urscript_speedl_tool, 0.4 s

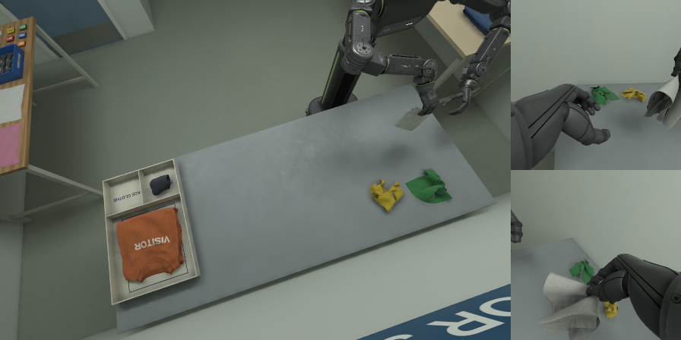R 704 935 613, 8 98 -16, 46 -18 -87, 0, tips 15 36 105, 19 46 107, 3 38 105, -10 38 102, -23 40 92. L 881 1017 681, -71 63 -31, -30 12 95, 35, tips 13 -15 105, 17 -63 105, 3 -63 105, -10 -64 102, -23 -66 92. Base. Camera 1187, -6 93 35, 100 7 0

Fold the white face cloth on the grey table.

speedl(in_tool([0.000, 0.005, -0.028, 0.00, 0.00, 0.00]), a=5) # right
rq_move(255) # right
set_thumb([0.000, 0.000, 0.000]) # right
set_index([0.000, 0.000, 0.000]) # right
set_middle([0.000, 0.000, 0.000]) # right
set_ring([0.000, 0.000, 0.000]) # right
set_little([0.000, 0.000, 0.000]) # right
speedl(in_tool([0.028, -0.022, 0.082, -0.05, 0.66, -0.12]), a=5) # left
rq_move(144) # left
set_thumb([0.000, 0.000, 0.000]) # left
set_index([0.000, 0.000, 0.000]) # left
set_middle([0.000, 0.000, 0.000]) # left
set_ring([0.000, 0.000, 0.000]) # left
set_little([0.000, 0.000, 0.000]) # left
set_base([0.000, 0.000, 0.000])
